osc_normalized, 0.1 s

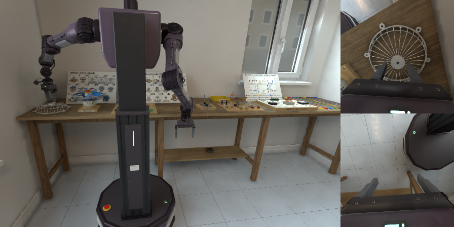R 119 -336 642, 0 0 -100, 0 100 0, 110. L 437 637 831, 0 -1 -100, 50 87 0, 57. Base. Camera -990 -48 1184, 94 -15 -31, -15 -99 3

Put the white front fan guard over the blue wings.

[0.000, 0.000, 0.000, 0.000, 0.000, 0.000, -1.00, -0.001, -0.001, -0.004, -0.002, 0.001, 0.004, -0.03, 0.000, 0.000, 0.000]
